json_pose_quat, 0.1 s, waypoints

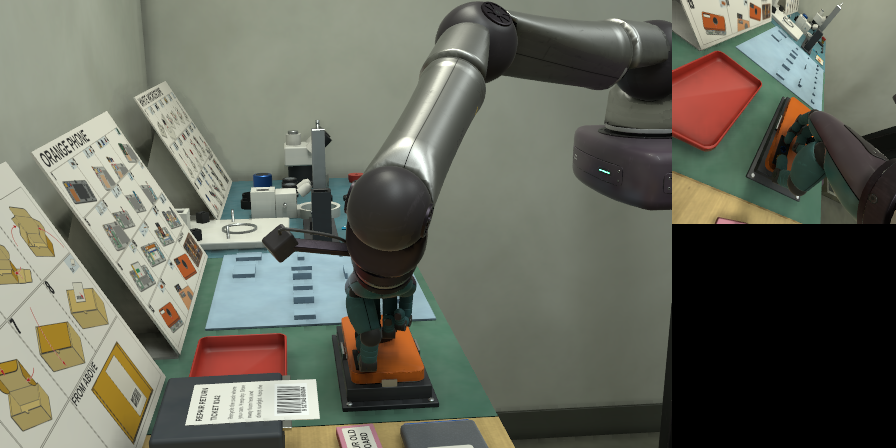R 519 346 35, 0 -2 -100, -2 -100 2, 10, tips 17 30 106, 18 65 107, 6 44 74, -10 40 66, -22 39 59. Base. Camera 590 1148 406, -5 -97 -25, -100 6 -2
{"arm": {"position": [0.519, 0.346, 0.035], "rotation": [0.012, 1.000, -0.010, 0.001], "gripper": 0.010, "thumb": [0.017, 0.030, 0.106], "index": [0.018, 0.065, 0.107], "middle": [0.006, 0.044, 0.074], "ring": [-0.010, 0.040, 0.066], "little": [-0.022, 0.039, 0.059]}, "base": [0.000, 0.000, 0.000]}

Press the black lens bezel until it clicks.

{"arm": {"position": [0.518, 0.346, 0.019], "rotation": [0.013, 1.000, -0.004, -0.001], "thumb": [0.017, 0.029, 0.106], "index": [0.018, 0.065, 0.108], "middle": [0.006, 0.044, 0.075], "ring": [-0.010, 0.041, 0.066], "little": [-0.021, 0.039, 0.059]}, "base": [0.000, 0.001, 0.001]}
